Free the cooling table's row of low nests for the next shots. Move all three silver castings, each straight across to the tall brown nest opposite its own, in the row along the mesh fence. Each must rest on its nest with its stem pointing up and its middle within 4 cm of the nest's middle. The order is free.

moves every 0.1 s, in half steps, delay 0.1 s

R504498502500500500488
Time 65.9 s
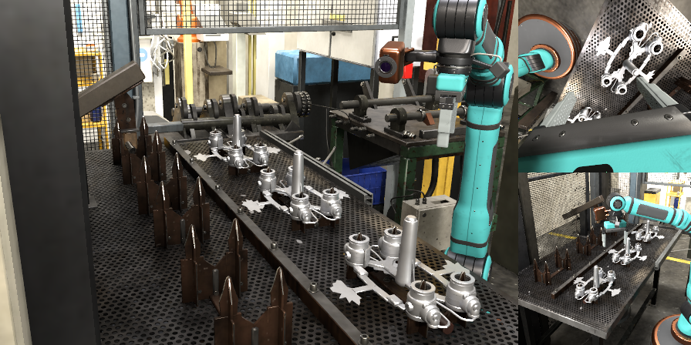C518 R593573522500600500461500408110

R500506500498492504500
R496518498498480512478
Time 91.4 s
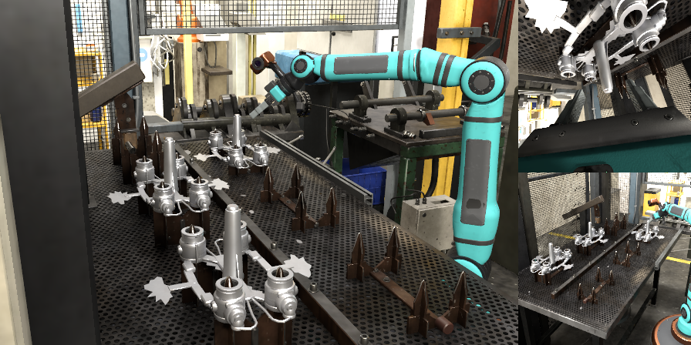C518 R495606724428567515479500402075

hold
hold
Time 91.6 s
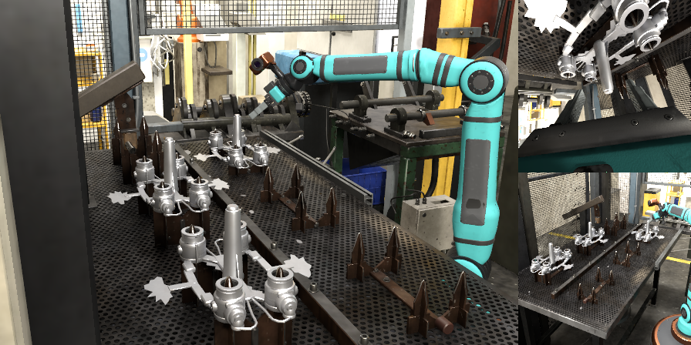C518 R495607724428567516479500402075

hold
hold
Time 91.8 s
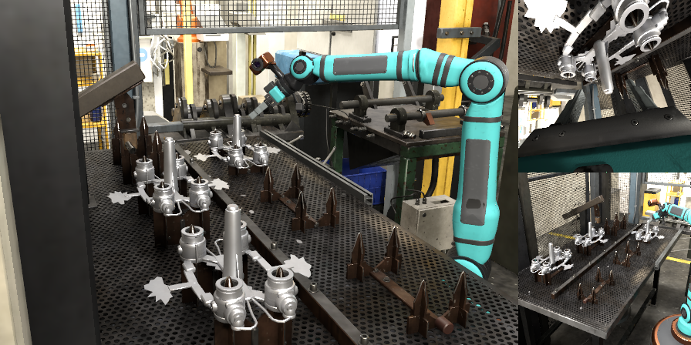C518 R495607724428567516479500402075

R500500498
hold
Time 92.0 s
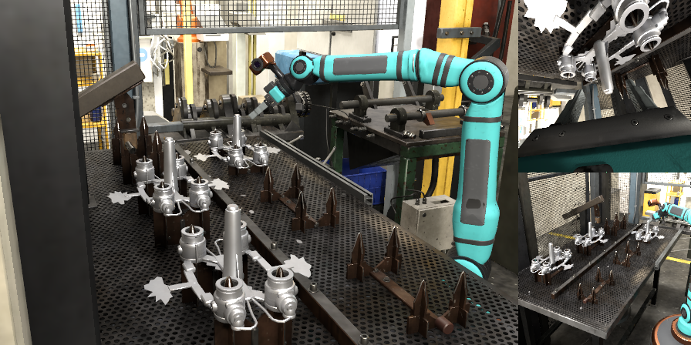C518 R495607724428567516479500402075

hold
hold
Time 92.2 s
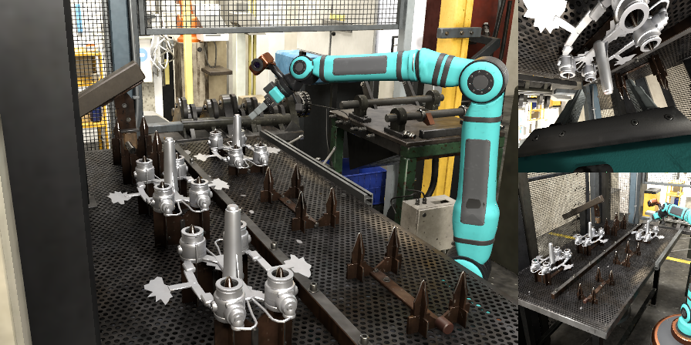C518 R495607724428567516479500402075

R502496498
hold
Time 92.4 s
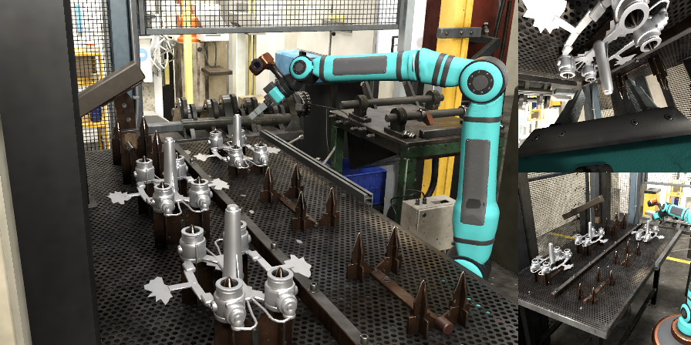C518 R495607724428567516479500402075

R500498498
R490510502
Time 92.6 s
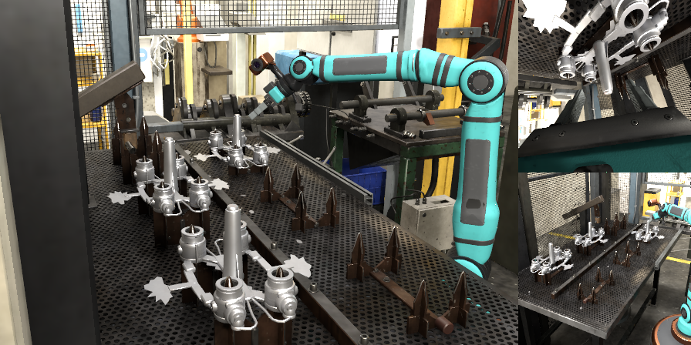C518 R495607724428567516479500402075

R474524504
R456542510
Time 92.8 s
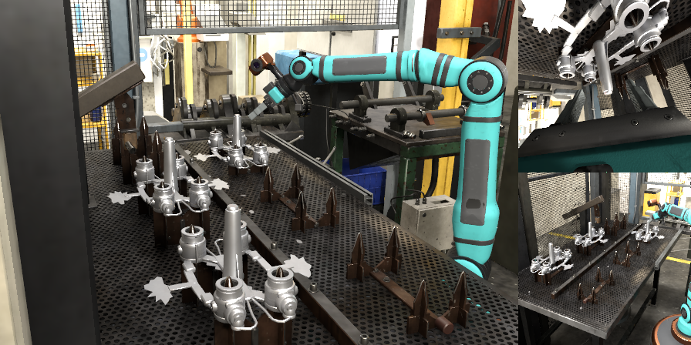C518 R494608724428567516479500402075

R442554513
R438560515
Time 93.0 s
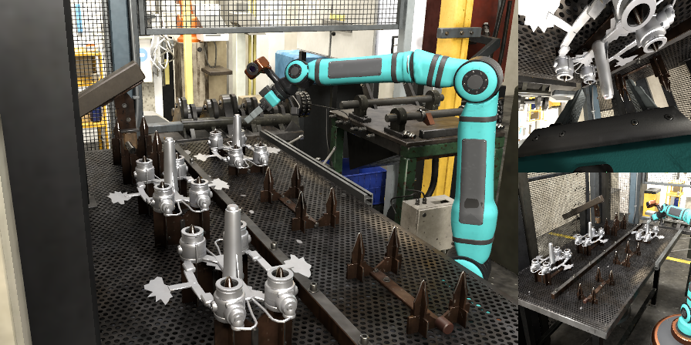C518 R490611725428567516479500402075

R438558515
R450546510
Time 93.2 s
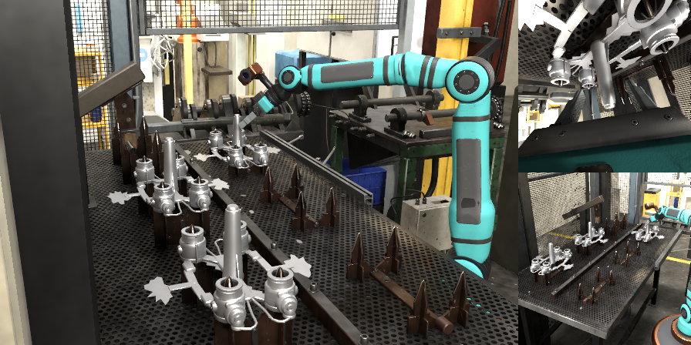C518 R485617726428568516479500402075

R462534508
R478520504
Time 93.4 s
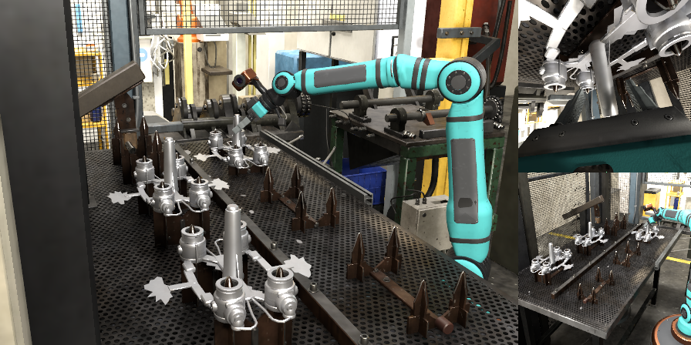C518 R480621727428568516479500402075

hold
hold
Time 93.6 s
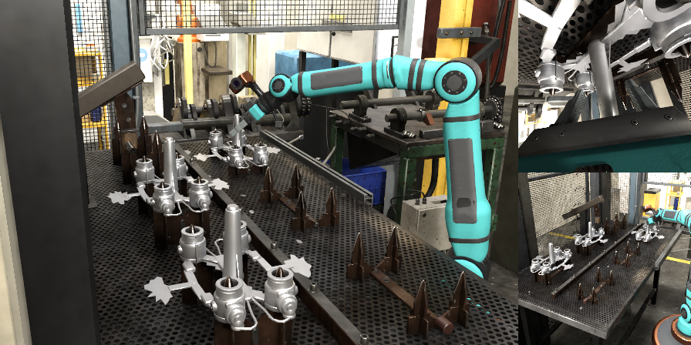C518 R478623728428568516479500402075

R500498498500500500460
R502498498500500500460
